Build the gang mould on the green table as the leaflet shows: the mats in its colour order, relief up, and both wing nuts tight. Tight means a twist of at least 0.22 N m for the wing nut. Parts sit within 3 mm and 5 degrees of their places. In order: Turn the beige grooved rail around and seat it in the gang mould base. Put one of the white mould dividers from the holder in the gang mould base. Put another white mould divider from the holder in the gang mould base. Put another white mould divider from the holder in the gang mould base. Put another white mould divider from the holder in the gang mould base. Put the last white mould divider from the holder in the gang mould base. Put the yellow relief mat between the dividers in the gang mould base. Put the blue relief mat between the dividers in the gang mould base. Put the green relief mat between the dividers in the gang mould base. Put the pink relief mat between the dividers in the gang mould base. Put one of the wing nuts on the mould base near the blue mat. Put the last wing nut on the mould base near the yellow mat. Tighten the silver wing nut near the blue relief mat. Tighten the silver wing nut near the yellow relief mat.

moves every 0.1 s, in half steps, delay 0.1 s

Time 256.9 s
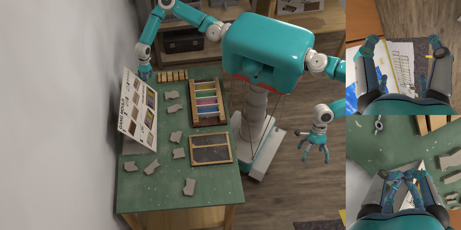C555 R423855562487598483545490411009t500489621i511500621m500511621r489500621e463770626 L625841418490588454437530571124t500569623i568500623m500431623r432500624e698776459

R607480433505454526500
R609484433507452520500
R609490433507452512500
R609492431504452506500
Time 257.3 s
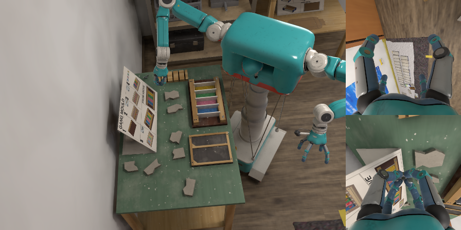C555 R446852547476595481573505431009t500489621i511500621m500511621r489500621e459775623 L625841418490588454437530571124t500569623i568500623m500431623r432500624e698776459

R607494433504452502500
R607496433504450500500e459574428
R609498433502450500500e464574410
R609498433502450500500
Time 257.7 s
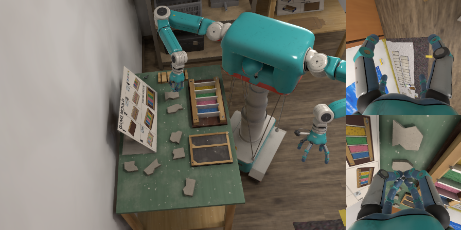C555 R470851532482596477592508462009t500489621i511500621m500511621r489500621e451791608 L625841418490588454437530571124t500569623i568500623m500431623r432500624e699776459

R607498433502450500500
R607498433502450502500
R609502433506452500500
R609506431512452497500
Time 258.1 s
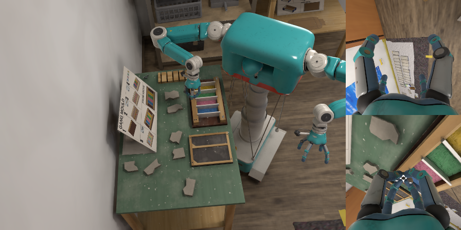C555 R494852518491596474600509499009t500489621i511500621m500511621r489500621e449805579 L625841418490588454437530571124t500569623i568500623m500431623r432500624e699776459

R607510431518450493500
R605514435524450491500
R593514442524456489500
R580512450522462489500
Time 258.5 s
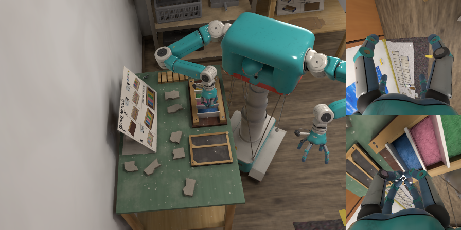C555 R517855503503599488594501535009t500489621i511500621m500511621r489500621e459811550 L625841418490588454437530571124t500569623i568500623m500431623r432500624e699776459

R558512463516472491500
R541514476510482494500
R522520489506490496500
R508522496
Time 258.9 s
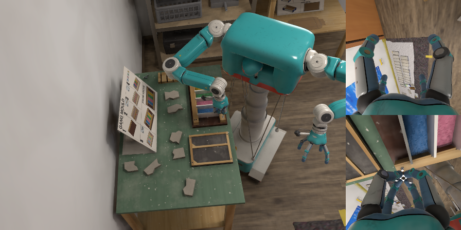C555 R528858496510599500585491551009t500489621i511500621m500511621r489500621e467814540 L625842418490588454437530571124t500569623i568500623m500431623r432500624e699776459

R502516500
R500506502
R500502502
hold
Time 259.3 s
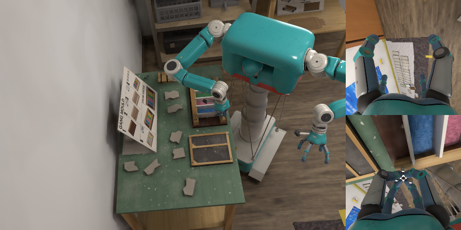C555 R529862496511599501585491552009t500489621i511500621m500511621r489500621e467815541 L625842418490588454437530572124t500569623i568500623m500431623r432500624e699776459

hold
hold
R502498500
R500502500
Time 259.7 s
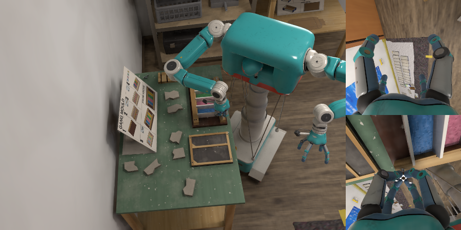C555 R529862496511599500585491552009t500489621i511500621m500511621r489500621e467816541 L625842418490588454437530572124t500569623i568500623m500431623r432500624e699776459

R500506500
R500506500
R500504502
R500502502
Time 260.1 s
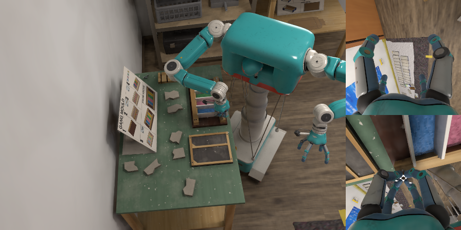C555 R529863496511599501585491552009t500489621i511500621m500511621r489500621e467816541 L625842418490588454437530572124t500569623i568500623m500431623r432500624e699776459

R500502502
R502502500
R504502500
R504502500t500528476i461499460m500463464r537499464
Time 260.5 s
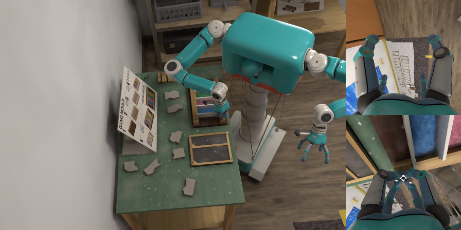C555 R529864496511599500585491552009t500489621i511500621m500511621r489500621e468817541 L625842418490588454437530572124t500569623i568500623m500431623r432500624e699776459

R502502502
R500502502
R500502502
R500502502
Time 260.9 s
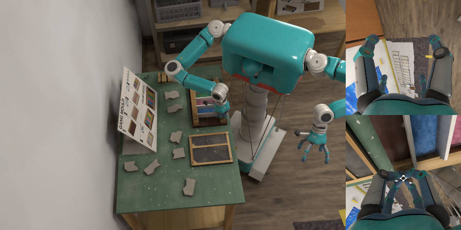C555 R529865496511599500585491552009t500489621i511500621m500511621r489500621e468817541 L625842418490588454437530572124t500569623i568500623m500431623r432500624e699776459

R500502502
hold
hold
R498496500
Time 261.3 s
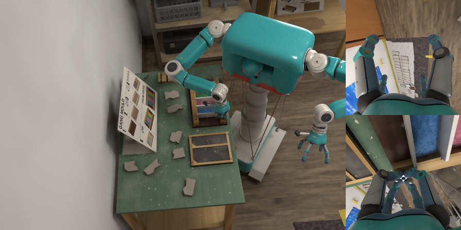C555 R529866496511599501585491552009t500489621i511500621m500512621r489500621e468818541 L625842418490588454437530572124t500569623i568500623m500431623r432500624e699776459

hold
R498494500
R498490500
R498486500
R498482500
R500498502
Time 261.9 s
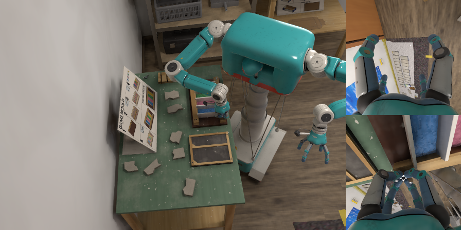C555 R529866496511599501585490552009t500489621i511500621m500512621r489500621e468817541 L625842418490588454437530572124t500569623i568500623m500431623r432500624e699776459

hold
hold
hold
hold
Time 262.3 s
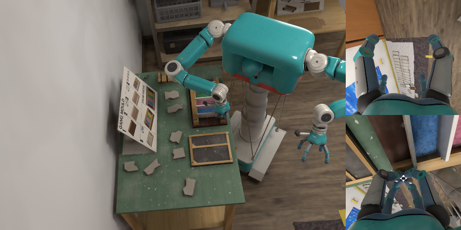C555 R529866496511599501585491552009t500489621i511500621m500512621r489500621e468818541 L625842418490588454437530572124t500569623i568500623m500431623r432500624e699776459

hold
Rt500521485i469500475m500470477r530500477
Rt500506497i489500495m500490495r510500495
Rt500499500i501500500m500501500r499500500
Rt500498500i502500500m500502500r498500500
Rt500497499i502500499m500503499r498500499
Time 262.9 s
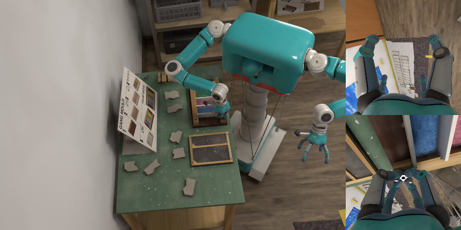C555 R529866496511599500585491552014t500487621i513500622m500514622r486500622e468818541 L625842418490588454437530572124t500569623i568500623m500431623r432500624e699776459

Rt500496500i504500500m500504500r496500500
Rt500493501i507500501m500506501r494500501
Rm500507501r494500501
Rt500496501m500505501
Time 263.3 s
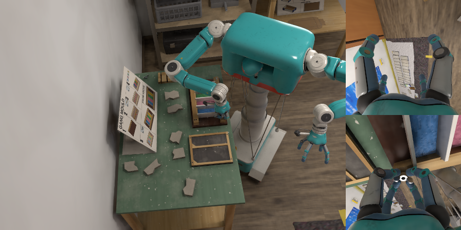C555 R529866496511599501585491552026t500480622i519500623m500519622r481500622e468818541 L625842418490588454437530572124t500569623i568500623m500431623r432500624e699776459

hold
R502492500t500499501i502500501m500501501
R500472502i503500501
R496454506500502500500t500497500i505500500m500503500r496500500
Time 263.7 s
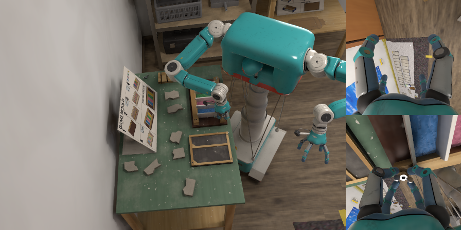C555 R529864496511599501585491552031t500478623i521500623m500522623r479500623e468816541 L625842418490588454437530572124t500569623i568500623m500431623r432500624e699776459

R479452519498512502500t500497500i504500500
R457458534494524504500
R433470557490540506500i501500500
R413482574490550506500
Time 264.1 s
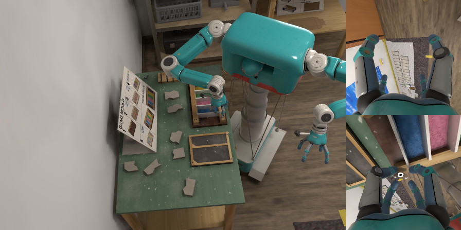C555 R520855503507600495593495537036t500476623i525500623m500525623r475500623e460811550 L625842418490588454437530572124t500569623i568500623m500431623r432500624e699776459

R402488581490556506500
R398490583492558504500
R400492585496558502500
R400494585500558502500
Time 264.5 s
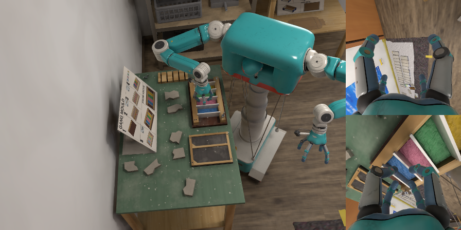C555 R498854520500599487600499495036t500475623i525500623m500525623r475500623e449805580 L625842418490588454437530572124t500569623i568500623m500431623r432500624e699776459

R398496583502558502500
R398498583502560500500
R398500583502560500500
R398498583502558502500
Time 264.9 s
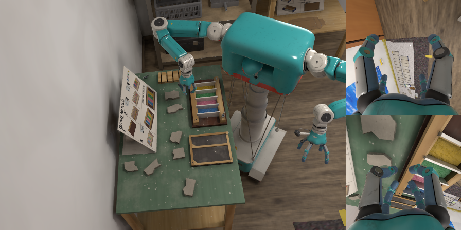C555 R476854538495599489588499452036t500475623i525500623m500525623r475500623e451790610 L625841418490588454437530572124t500569623i568500623m500431623r432500624e699776459

R398498583502558502500
R398498583502558502500
R398498583500558502500
R398500583500558502500
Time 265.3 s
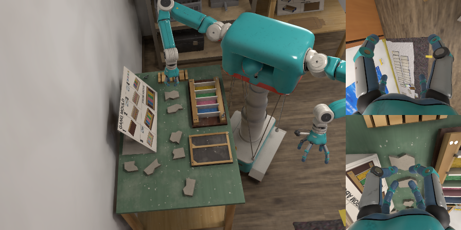C555 R450853558489599494555501416036t500475623i525500623m500525623r475500623e462771625 L625841418490588454437530572124t500569623i568500623m500431623r432500624e699776459

R398502583500558500500
R396504583500558496500
R396506583500558492500
R400508581499556488500
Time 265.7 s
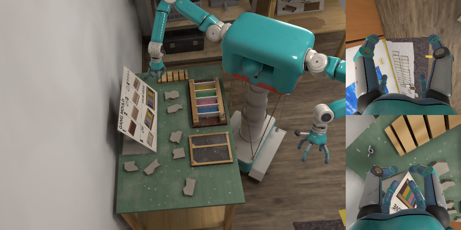C555 R430854574491600497520499402036t500475623i525500623m500525623r475500623e467764628 L625842418490588454437530572124t500569623i568500623m500431623r432500624e699776459

R411508572499550486500
R427508559501542488500
R450514542504528492500
R469520525502518496500
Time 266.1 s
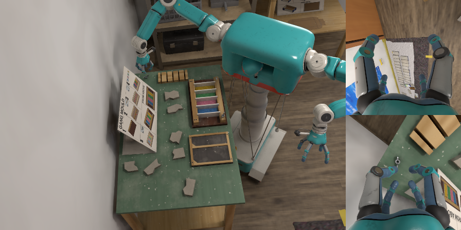C555 R414857587499600499489499401036t500475623i525500623m500525623r475500623e464769627 L625841418490588454437530572124t500569623i568500623m500431623r432500624e699776459

R485526513500510498500
R494528506
R498528502
R500530500
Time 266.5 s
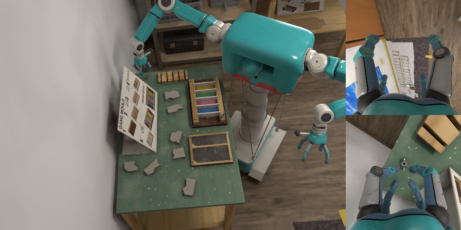C555 R412863589500600499484499401036t500475623i525500623m500525623r475500623e462773627 L625841418490588454437530572124t500569623i568500623m500431623r432500624e699776459

R500530500
R500526502
R502516502
R502506500
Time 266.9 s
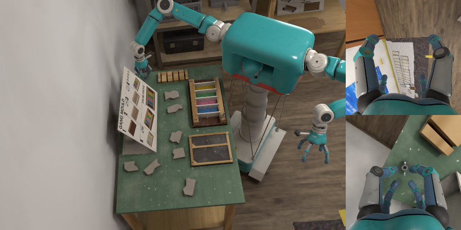C555 R412869589500600499484499401036t500475623i525500623m500525623r475500623e460776626 L625841418490588454437530572124t500569623i568500623m500431623r432500624e699776459

R502502498
R500500500
hold
hold
R502500500
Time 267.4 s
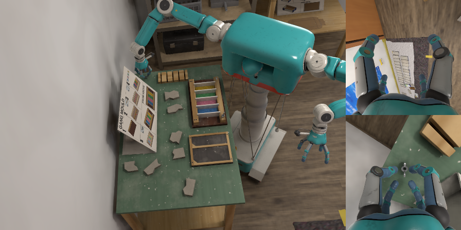C555 R412870589500600499484499401036t500475623i525500623m500525623r475500623e460777626 L625841418490588454437530572124t500569623i568500623m500431623r432500624e699776459

R504510500500502500500
R506522500500504500500
R506526500500504500500
R504524500
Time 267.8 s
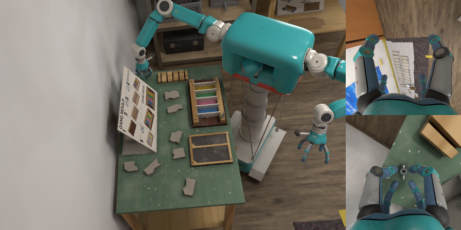C555 R413874588500600499482499402036t500475623i525500623m500525623r475500623e459779626 L625841418490588454437530572124t500569623i568500623m500431623r432500624e699776459

R502522500
R500518502
R500510502
hold
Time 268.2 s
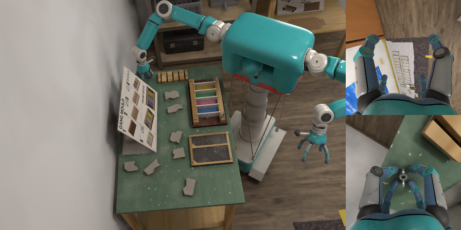C555 R413878588500600499482499402036t500475623i525500623m500525623r475500623e458782625 L625841418490588454437530572124t500569623i568500623m500431623r432500624e699776459

hold
Rt500504500i496500500m500496500r503500500
Rt500511500i488500500m500489500r511500500
Rt500511500i488500500m500489500
Rt500506500i494500500m500490500r511500500
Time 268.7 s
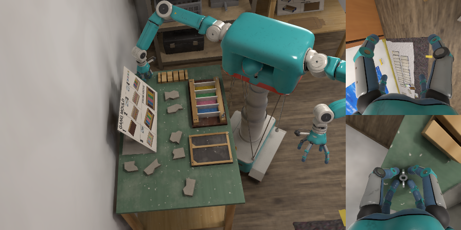C555 R413878588500600499482499402020t500484623i517500624m500518623r482500623e458782625 L625841418490588454437530572124t500569623i568500623m500431623r432500624e699776459

Rt500505500i494500500r505500500
Rt500501499i498500499m500499499r501500499
Rt500513493i480500489m500482489r517500490
Rt500522484i467500474m500468475r530500476
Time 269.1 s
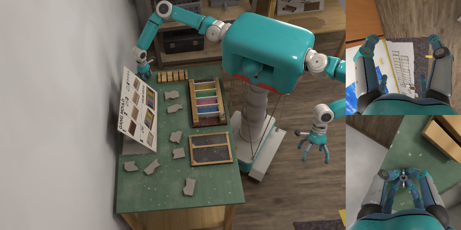C555 R413878588500600499482499402013t500487623i513500623m500513623r487500622e458782625 L625842418490588454437530572124t500569623i568500623m500431623r432500624e699776459

Rt500525482i465500470m500466471r533500472
hold
Rt500525481i465500468m500465469r533500471
Rt500526480i464500466m500464468r534500470
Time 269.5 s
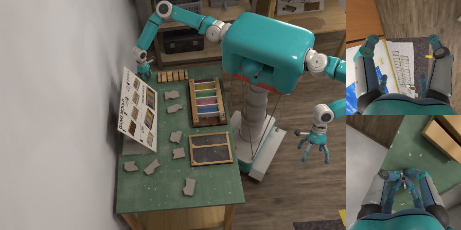C555 R413878588500600499482499402010t500489622i511500622m500512621r489500621e458782625 L625841418490588454437530572124t500569623i568500623m500431623r432500624e699776459

Rt500526479i463500465m500464467r535500469
R500494500
R500476500
R500456500t500526479i463500464m500463466r535500468
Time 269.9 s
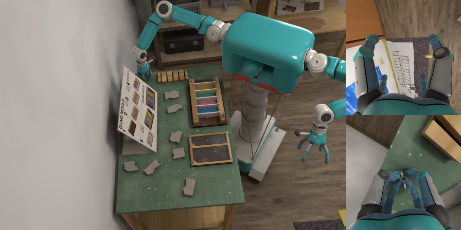C555 R413875588500600499482499402010t500489621i511500622m500512621r489500621e459781625 L625841418490588454437530572124t500569623i568500623m500431623r432500624e699776459

R500442502t500527478i462500463m500463465r536500467
R500436500
R502434498m500463464
R510438492
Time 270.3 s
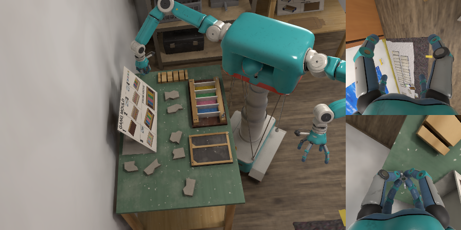C555 R413863588500600499482499402009t500489621i511500622m500512621r489500621e462773627 L625841418490588454437530571124t500569623i568500623m500431623r432500624e699776459

R527454471496500502500
R546472448492500504500
R565484429488500507500
R574488417486500509500
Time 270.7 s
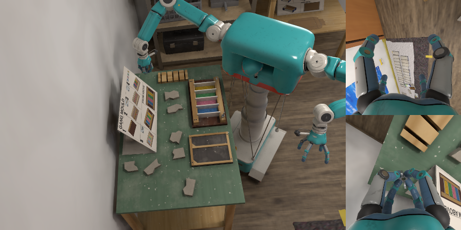C555 R422857578497600494482493402009t500489621i511500622m500512621r489500621e465767628 L625841418490588454437530571124t500569623i568500623m500431623r432500624e699776459

R580490410486500509500
R582490408486500509500
R582490406484500507500
R582490408484500507500
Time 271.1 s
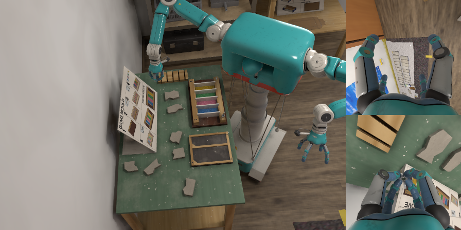C555 R440855557490598484483482403009t500489621i511500622m500512621r489500621e464768627 L625841418490588454437530571124t500569623i568500623m500431623r432500624e699776459

R580490408484500509500
R580490408484502509500e463562468
R580490408484502509500e458572452
R582488406484500509500e457582432
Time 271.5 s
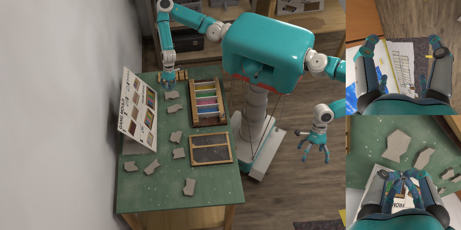C555 R457854537484595473485470406009t500489621i511500622m500512621r489500621e456781620 L625841418490588454437530571124t500569623i568500623m500431623r432500624e699776459

R580490408486500507500
R578490412486500507500i462500462m500463465r535500468
R569490423486500509500
R559492435488500507500
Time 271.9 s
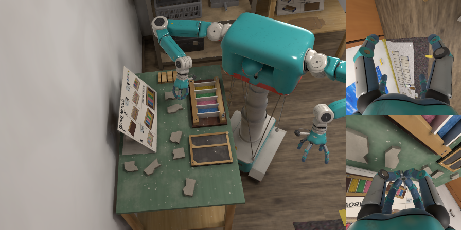C555 R473852518479591463487460409009t500489621i511500622m500512621r489500621e449799600 L625841418490588454437530572124t500569623i568500623m500431623r432500624e699776459

R544494452492500504500
R529496469494500502500
R513496485
hold
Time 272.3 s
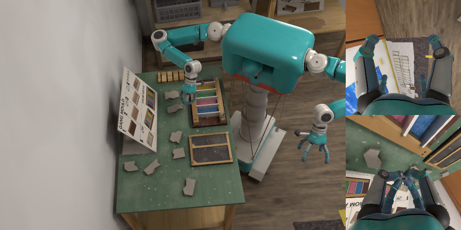C555 R480851510477589460487456411009t500489621i511500622m500512621r489500621e449806589 L625842418490588454437530572124t500569623i568500623m500431623r432500624e699776459

hold
hold
hold
R502498502 B499500499
B492500490
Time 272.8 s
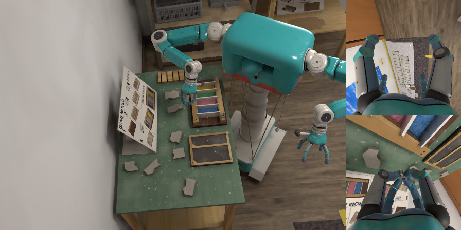C555 R480851510477589460487456411009t500489621i511500622m500512621r489500621e449806589 L625842418490588454437530572124t500569623i568500623m500431623r432500624e699776459

B478501473
R502496508500500502500 L502494506 B464501455
B455500444
R502496504 B452499435
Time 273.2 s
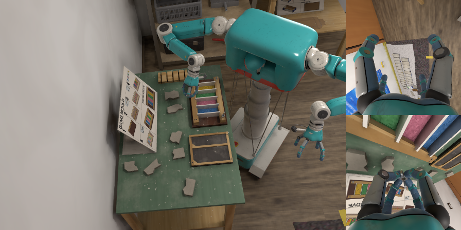C555 R486851532473589462479456412009t500489621i511500622m500512621r489500621e461806613 L621841427486588455444530577124t500569623i568500623m500431623r432500624e698776460

L496500499 B455499432
B463499437
B475497451
L501500498
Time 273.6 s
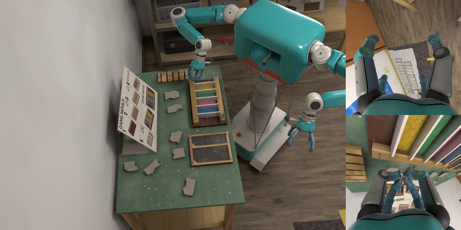C555 R492851558468588466469456416009t500489621i511500622m500512621r489500621e478806642 L613841437480588457454530583124t500569623i568500623m500431623r432500624e693776460

Ri462501461r535501469
L499500496
R506494498
hold
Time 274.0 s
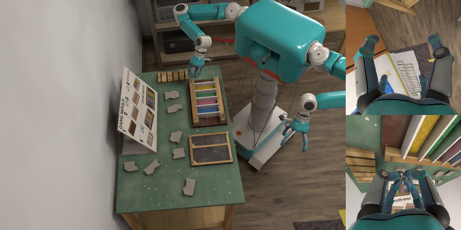C555 R491851562467589467466456417009t500489621i511500622m500512621r489500621e480806646 L608842436479588458457530585124t500569623i568500623m500431623r432500624e690776458

R500498500
R498500499
hold
hold
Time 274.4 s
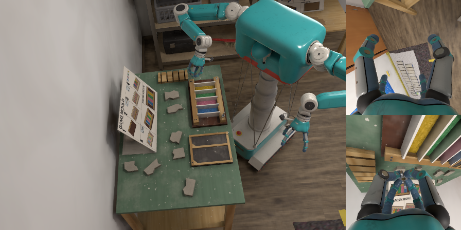C555 R491851562467589467466456417009t500489621i511500622m500512621r489500621e480806646 L608841436479588458457530585124t500569623i568500623m500431623r432500624e690776458

hold
B500500500 E504499
E523495
E555487
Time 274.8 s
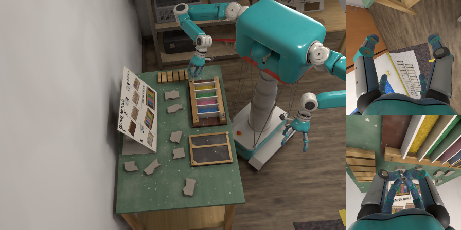C555 R491851562468589467466456417009t500489621i511500622m500512621r489500621e480806646 L608842436479588458457530585124t500569623i568500623m500431623r432500624e690776458

E588479
E611473
E617471
E603475
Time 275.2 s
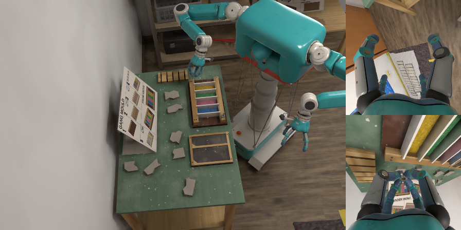C555 R491851562467589467466456417009t500489621i511500622m500512621r489500621e480806646 L608841436479588458457530585124t500569623i568500623m500431623r432500624e690776458

Ri462501461m499463465r535501470 E573482
Ri462501461m499463465r535501470
Ri462501461m499463465r535501470
Ri462501461m499463465r535501469
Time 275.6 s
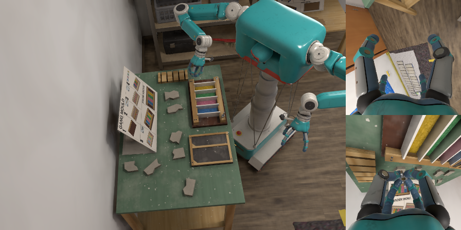C555 R491851562467589467466456417009t500489621i511500622m500512621r489500621e480806646 L608841436479588458457530585124t500569623i568500623m500431623r432500624e690776458

Ri462501461m499463465r535501469
Ri462501461m499463465r535501469
Ri462501461m499463465r535501470
Ri462501461m499463465r535501470
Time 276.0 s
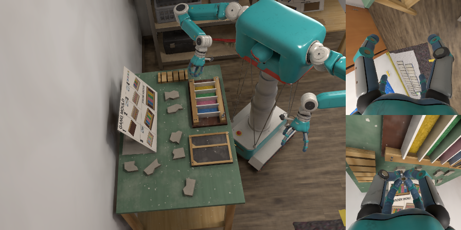C555 R491851562467589467466456417009t500489621i511500622m500512621r489500621e480806646 L608841436479588458457530585124t500569623i568500623m500431623r432500624e690776458

R504498502504494502500i462501461m499463465r535501470
R508498501507484505500i462501461m499463465r535501470
R514500502512470507500i462501461m499463465r535502470
R518500503518460510500i462501461m499463465r535502470
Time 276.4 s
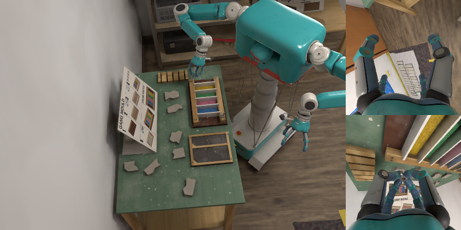C555 R493852562469589468477460411009t500489621i511500622m500512621r489500621e480805645 L608841436479588458457530585124t500569623i568500623m500431623r432500624e690776458

R523500503521450513500i462501461m499463465r535502470
R526502505521444513500i462501461m499463465r535502470
R528502505522440514500i462501461m499463465r535502470
R526502505522440514500i462501461m499463465r535502470
